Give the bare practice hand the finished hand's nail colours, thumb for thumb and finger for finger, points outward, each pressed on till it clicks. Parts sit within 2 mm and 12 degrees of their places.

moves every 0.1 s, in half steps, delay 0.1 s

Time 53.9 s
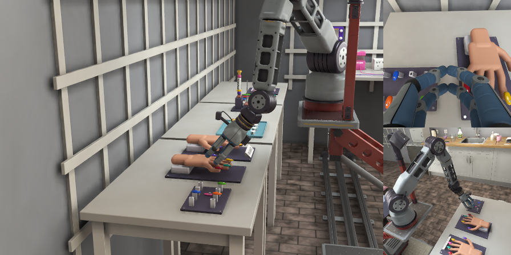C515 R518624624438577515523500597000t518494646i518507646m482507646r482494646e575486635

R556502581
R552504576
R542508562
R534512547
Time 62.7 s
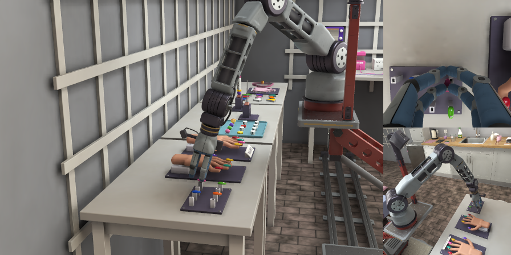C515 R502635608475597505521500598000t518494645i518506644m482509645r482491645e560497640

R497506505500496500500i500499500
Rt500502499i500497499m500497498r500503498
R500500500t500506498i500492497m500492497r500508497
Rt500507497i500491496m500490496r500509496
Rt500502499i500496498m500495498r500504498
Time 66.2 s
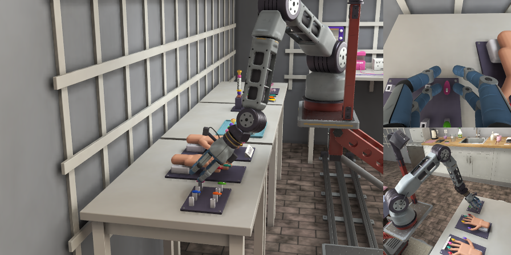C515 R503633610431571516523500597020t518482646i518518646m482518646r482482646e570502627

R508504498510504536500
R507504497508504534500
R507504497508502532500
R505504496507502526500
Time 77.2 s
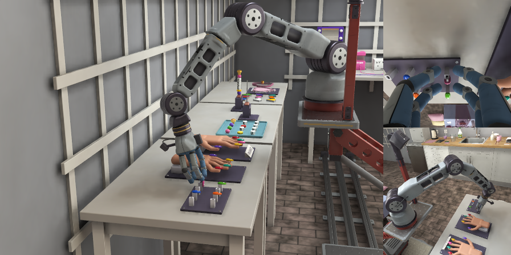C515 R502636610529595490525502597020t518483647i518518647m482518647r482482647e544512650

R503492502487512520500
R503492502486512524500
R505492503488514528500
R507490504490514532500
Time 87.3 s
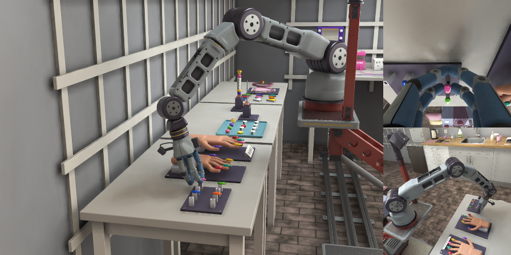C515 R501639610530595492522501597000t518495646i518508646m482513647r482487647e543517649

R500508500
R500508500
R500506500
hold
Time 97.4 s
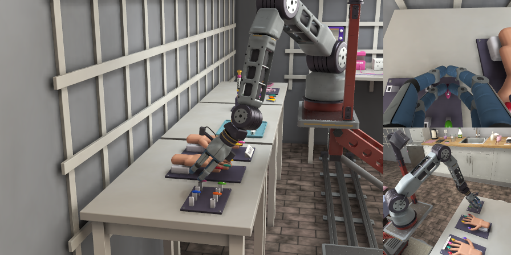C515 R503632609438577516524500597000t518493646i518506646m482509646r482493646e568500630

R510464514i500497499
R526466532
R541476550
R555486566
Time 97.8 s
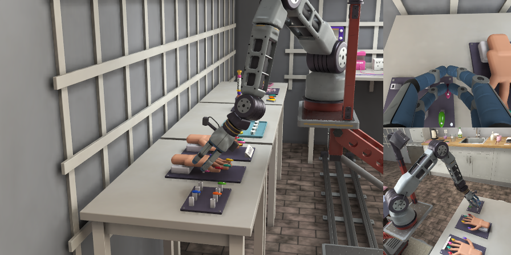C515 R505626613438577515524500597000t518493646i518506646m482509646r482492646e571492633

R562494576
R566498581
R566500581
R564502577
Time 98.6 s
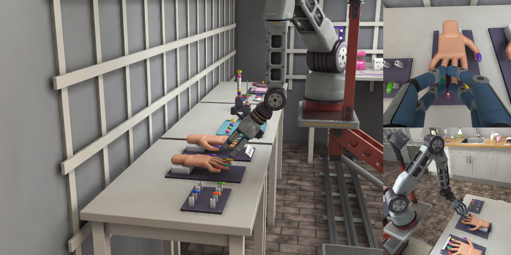C515 R530625642438577515524500597000t518493646i518506646m482509646r482492646e575483639

R510514514t500503499i500496498
R502510504
hold
hold
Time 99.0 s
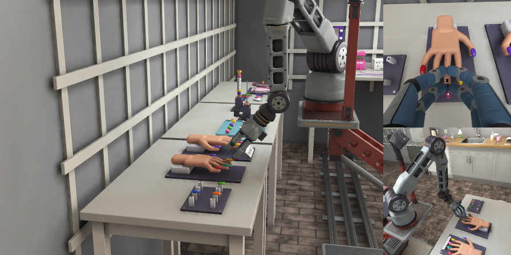C515 R533628646438577515524500597000t518493646i518506646m482509646r482493646e574485638

R500500500
Rt500502499
R492502502
R481502504
R478504504
R482504505
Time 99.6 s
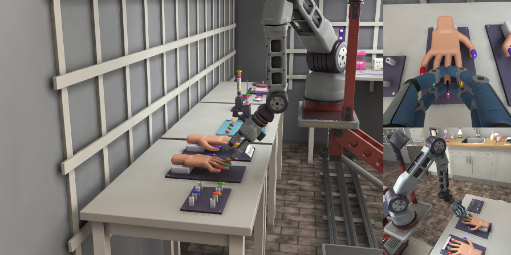C515 R532628646438577516524500597000t518493646i518506646m482509646r482493646e572485639

R489506502
R494506501t500502499
hold
hold
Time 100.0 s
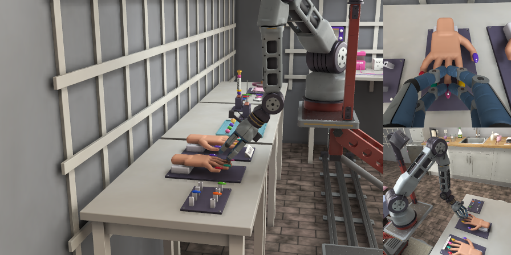C515 R529629647438577516524500597000t518493646i518506646m482509646r482493646e570486640

hold
R500502500
R501504498
R501506498
R502508501
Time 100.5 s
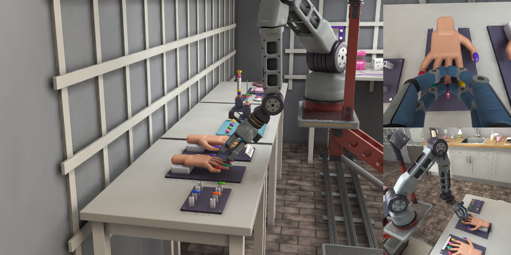C515 R529630647438577516524500597000t518493646i518506646m482509646r482493646e570487639

R500510500
R500510500
R500512500
R500514500
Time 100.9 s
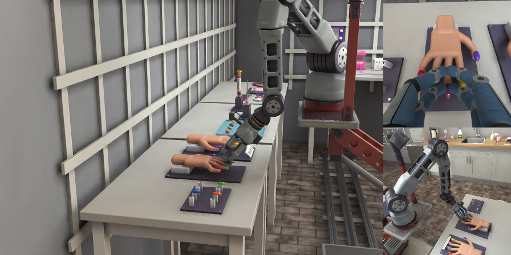C515 R529631647438577516524500597000t518493646i518506646m482509646r482492646e569488638

R500514500r500505499
hold
Ri500497499
hold
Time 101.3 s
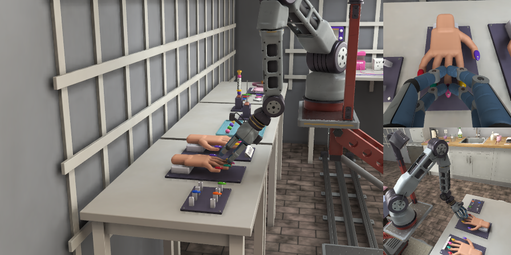C515 R530631647438577515524500597000t518493646i518506646m482510646r482493645e569489638

hold
R496512502
hold
R493514503
R493514503500500500500
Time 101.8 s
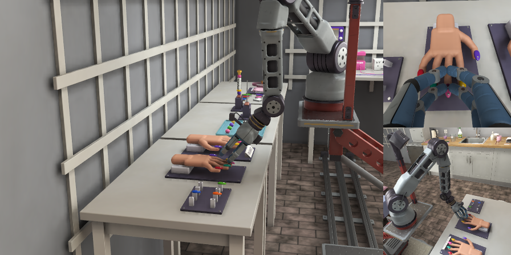C515 R530631647438577515524500597000t518493646i518506646m482510646r482493645e569488638

Ri500496499
hold
hold
R494514501
R496518502
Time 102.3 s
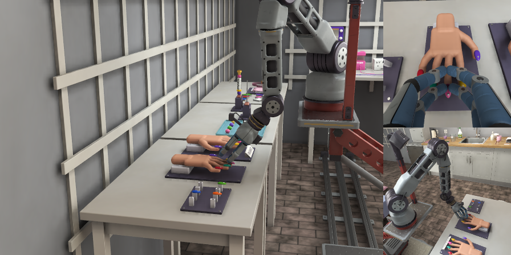C515 R529631647439577515524500597000t518493646i518506646m482510645r482493645e569488639

R496520502
R496522502
R497522501
R499524502
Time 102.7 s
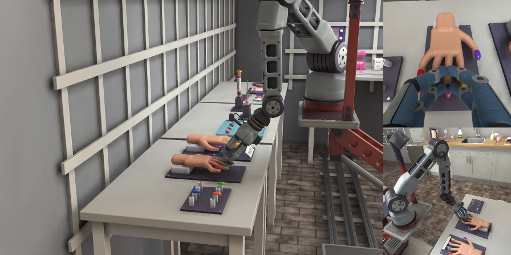C515 R529632647438577515524500597000t518493646i518506646m482510645r482493645e569489638

hold
hold
hold
hold
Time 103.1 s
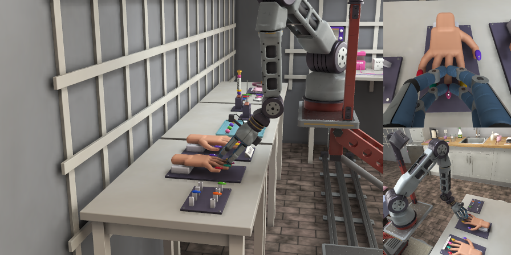C515 R529632647438577515524500597000t518493646i518506646m482510645r482493645e568490638

hold
R502510501t500502499i500497498r500504499
R500500500t500495501i500504500m500501501r500497501
R500498500t500483501i500518501m500513501r500484501
R500498500t500476501i500525501m500522501r500475501
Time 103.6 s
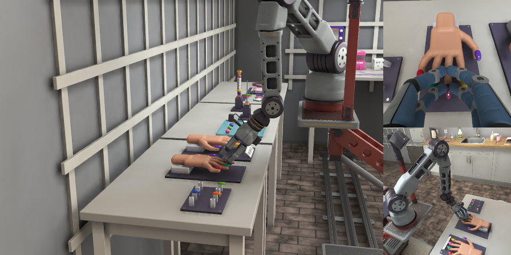C515 R529632647438577515524500597000t518492646i518506646m482510646r482493646e569489638

R500496500t500480500i500522501m500521501r500477501
R500490500i500513500m500513500
R500482500m500510500r500486501
R503468499m500508500r500488501
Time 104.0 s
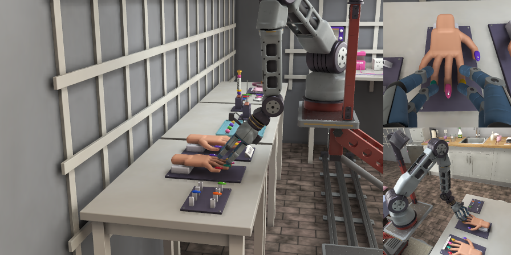C515 R529631647438577515524500597047t518468647i518531647m482528647r482474646e569488639

R514454497m500503500r500496500
R526446498m500499500r500501500
R531452497
R533464498
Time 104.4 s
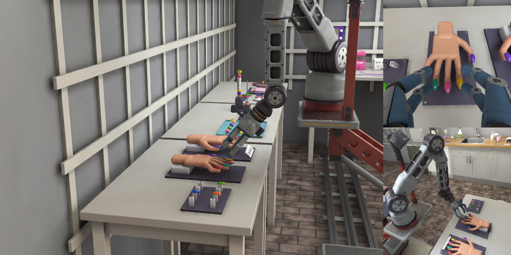C515 R532622646438577515524500597050t518467647i518533647m482534647r482465647e576480642

R527478496
R518488498r500501500
hold
hold
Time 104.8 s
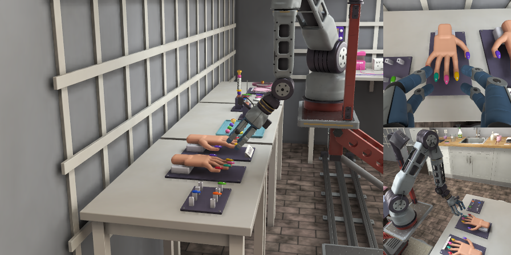C515 R537617646438577515524500597050t518467647i518533647m482533647r482466647e582474643

R500500500
hold
hold
hold
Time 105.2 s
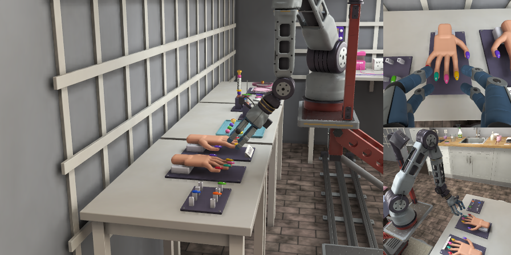C515 R538617646438577515524500597050t518467647i518533647m482533647r482467647e582474643

hold
hold
hold
hold
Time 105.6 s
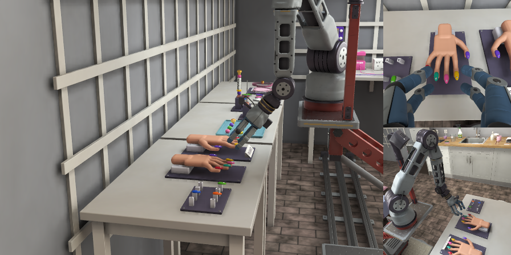C515 R538617646438577515524500597050t518467647i518533647m482533647r482467647e582474643

done
